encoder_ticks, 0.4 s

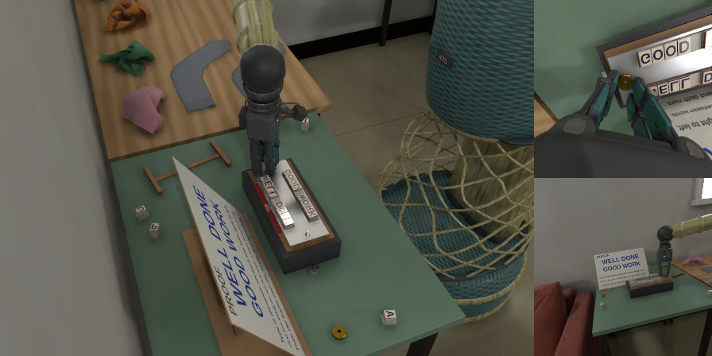R joints 104 18 78 97 102 80 -70, 711 107 85, 0 1 -100, 56 83 1, 25. Torso joints 486. Camera 973 863 822, -24 -67 -70, -94 35 -2
3226,2253,2934,3149,3207,2963,1257,25,486

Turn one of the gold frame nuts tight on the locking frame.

3255,2253,2900,3163,3231,2938,1759,13,486
